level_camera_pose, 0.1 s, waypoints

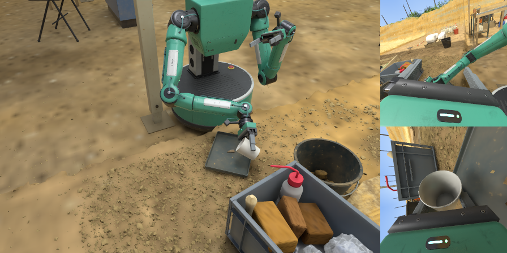R 252 866 845, 1 41 -91, -24 88 40, 69. L 334 526 1238, -75 7 -66, -58 42 70, 110. Camera 1205, -1 65 76, 100 2 0
R563717461501541409476588540069 L583631559425507434442542570110

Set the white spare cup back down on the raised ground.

R560716460501542409456582538066
